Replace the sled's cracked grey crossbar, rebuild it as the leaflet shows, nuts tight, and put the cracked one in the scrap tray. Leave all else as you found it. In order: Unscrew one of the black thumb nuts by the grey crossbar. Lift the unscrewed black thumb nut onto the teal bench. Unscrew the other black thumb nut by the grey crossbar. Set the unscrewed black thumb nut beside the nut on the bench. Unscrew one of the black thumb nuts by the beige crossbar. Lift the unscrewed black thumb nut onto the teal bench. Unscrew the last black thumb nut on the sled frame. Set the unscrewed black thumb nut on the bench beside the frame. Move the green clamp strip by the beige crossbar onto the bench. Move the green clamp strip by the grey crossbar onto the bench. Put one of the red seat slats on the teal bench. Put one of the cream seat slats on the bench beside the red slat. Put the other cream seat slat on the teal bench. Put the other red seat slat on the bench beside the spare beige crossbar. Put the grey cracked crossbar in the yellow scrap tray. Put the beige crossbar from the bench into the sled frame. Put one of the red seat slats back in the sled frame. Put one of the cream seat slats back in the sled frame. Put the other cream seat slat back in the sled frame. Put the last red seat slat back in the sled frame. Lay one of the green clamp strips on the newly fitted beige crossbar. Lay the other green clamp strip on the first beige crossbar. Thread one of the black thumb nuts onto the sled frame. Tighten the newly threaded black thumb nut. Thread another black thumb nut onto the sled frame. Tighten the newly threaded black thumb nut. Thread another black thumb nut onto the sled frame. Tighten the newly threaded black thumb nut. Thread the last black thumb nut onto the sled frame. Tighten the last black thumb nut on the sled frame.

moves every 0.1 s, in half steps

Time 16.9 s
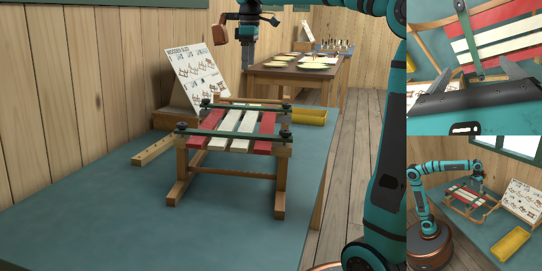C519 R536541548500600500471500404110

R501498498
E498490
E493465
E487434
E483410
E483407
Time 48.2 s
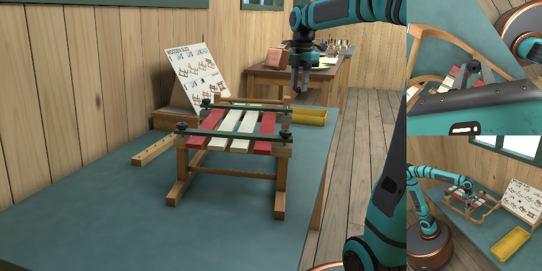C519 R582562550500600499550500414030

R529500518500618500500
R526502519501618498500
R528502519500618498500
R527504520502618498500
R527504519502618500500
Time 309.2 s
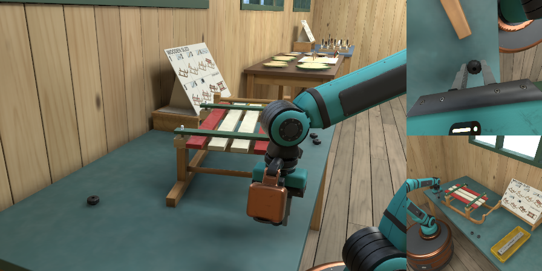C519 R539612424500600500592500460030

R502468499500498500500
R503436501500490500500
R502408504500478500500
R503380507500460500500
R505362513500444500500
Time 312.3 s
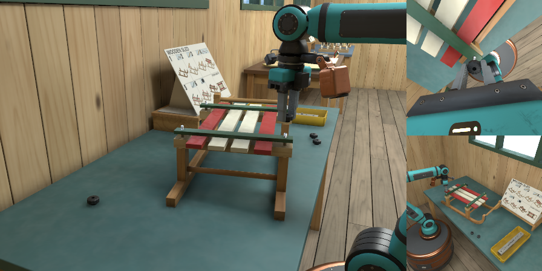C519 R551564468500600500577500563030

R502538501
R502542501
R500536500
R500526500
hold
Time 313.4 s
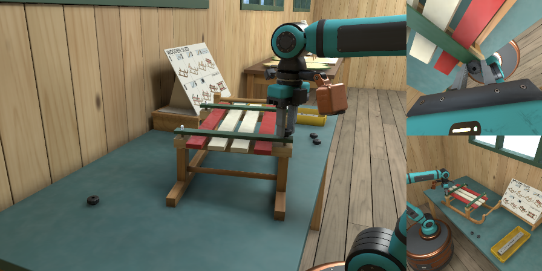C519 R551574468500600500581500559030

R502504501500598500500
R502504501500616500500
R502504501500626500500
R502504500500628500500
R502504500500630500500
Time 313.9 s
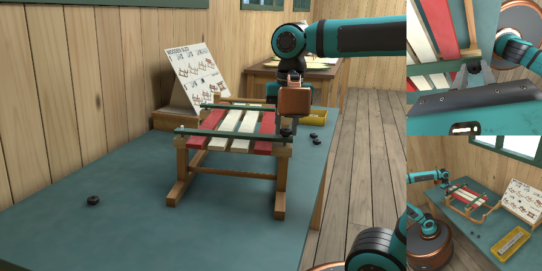C519 R552574468500600500597500476030

R502504501500630500500
R503504501500630500500
R503504500500628500500
R503504500500628500500
R503504499500630500500
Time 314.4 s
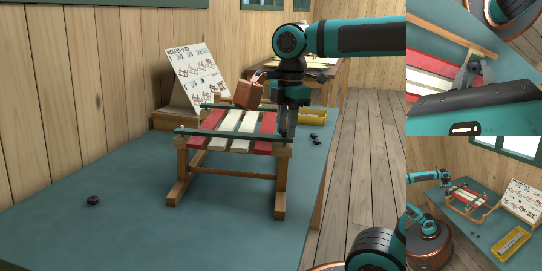C519 R552574468500600500531500405030

R503504499500630500500
R502504498500630500500
R502504498500628500500
R501504497500628500500
R502504499500628500500
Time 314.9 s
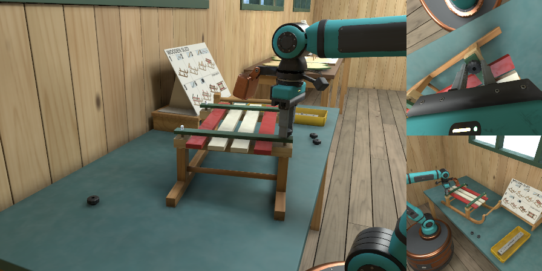C519 R552574467500600500436500424030

R502504499500630500500
R501504498500630500500
R501504498498630499500
R501504498498628499500
R500504498500628500500
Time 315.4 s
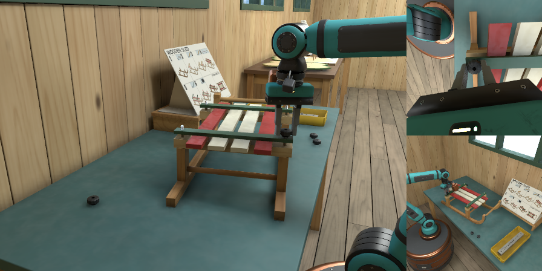C519 R552574467500600500401500514030

R500504500500630500500
R500504500500630500500
R500504500500630500500
R500504500500628500500
R500504500500628500500
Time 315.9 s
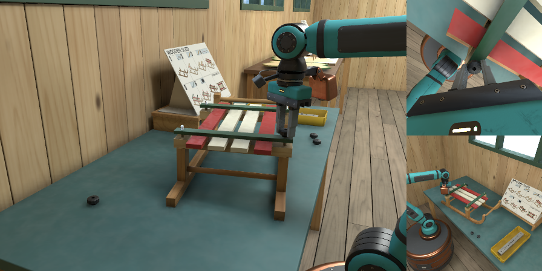C519 R551574467500600500460500592030

R500504500500620500500
R500504500498606500500
R500504500498572500500
R500504500500536500500
R500504500500512500500
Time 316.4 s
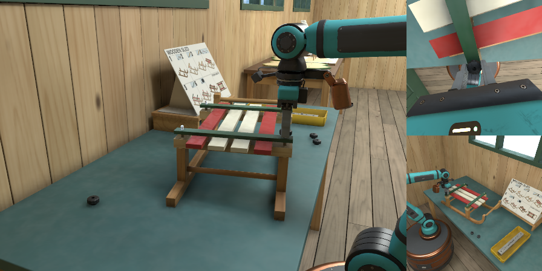C519 R551574468500600500528500596030

hold
hold
R500504500500500500514
hold
hold
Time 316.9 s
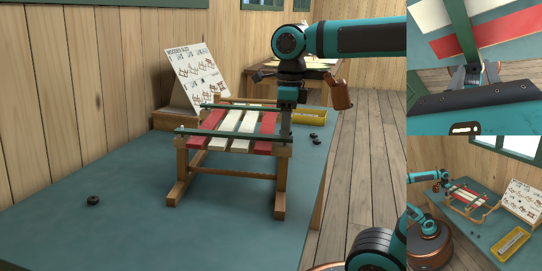C519 R551574468500600500529500596044

hold
R502498499500498500500
R502498499500474500500
R502498499500442500500
R500498500500408500500
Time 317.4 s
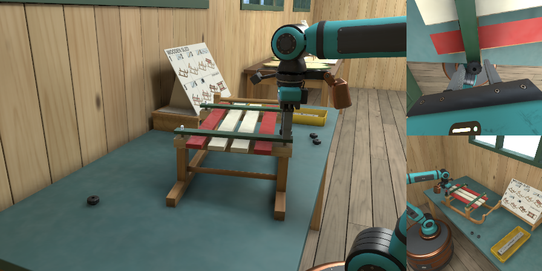C519 R551574467500600500508500600044

R500498500500386500500
R500498500500374500500
R502498500500370500500
R502498501500368500500
R502498501500368500500
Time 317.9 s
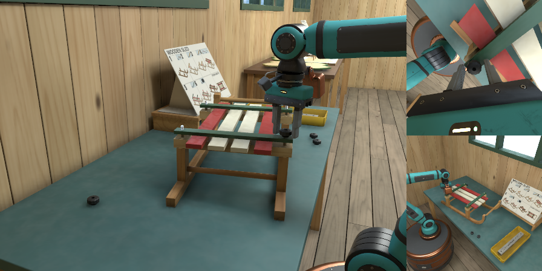C519 R551574468500600500420501560044

R500498500501370501500
R500498500501370502500
R502498499501370502500
R502498500500368500500
R502498500500368502500
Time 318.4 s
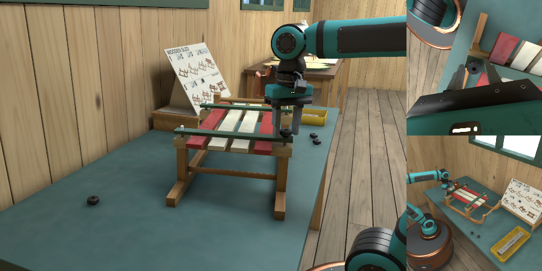C519 R551574467500600500408500462044

R502498501499370502500
R502498501499370502500
R500500500500370500500
R500500500500370500500
R500498500500370500500
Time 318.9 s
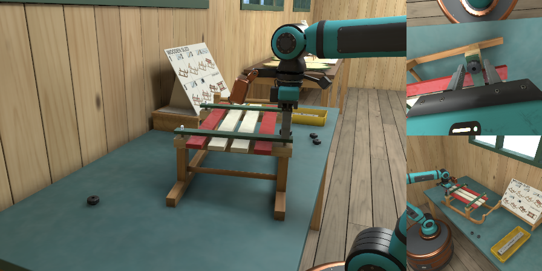C519 R551574467500600500485500401044

R502498500500368500500
R502498500500368500500
R502498500498368500500
R502498501498370499500
R500498500497382501500
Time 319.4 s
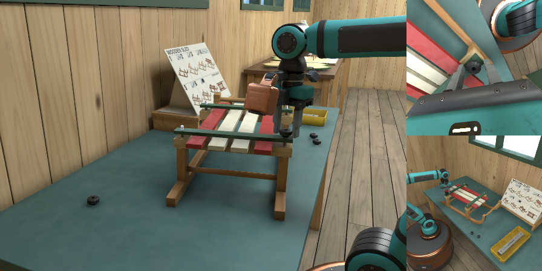C519 R552574467500600500571500430044

R500498500499396501500
R500498500500430500500
hold
hold
hold
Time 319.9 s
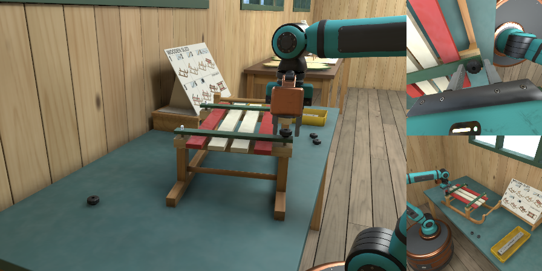C519 R552574467500600500596500472044

R501500502500500500460
R501500502500500500460
R500500500500500500460
R502498499500500500490
R502498499500502500490
R502498499500526500490
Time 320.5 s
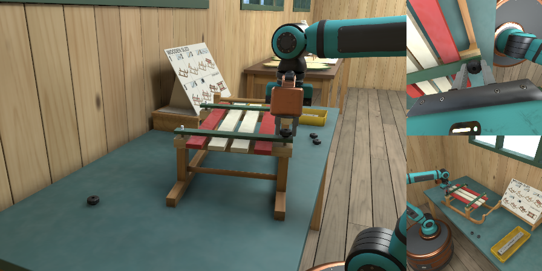C519 R552574468500600500596500472030

R502500499500558500500
R502500499500592500500
R502500499500616500500
R502500499500628500500
R500500500500632500500
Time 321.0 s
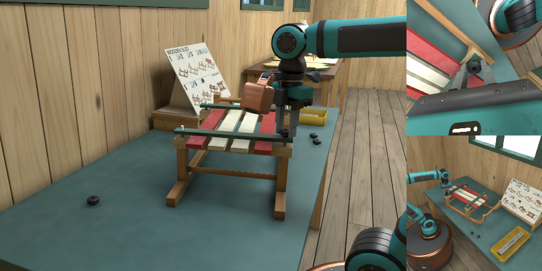C519 R552574468500600500556500417030

R500500500500632500500
R500500500500632500500
R502500500500630500500
R502500500500630500500
R502500500500630500500
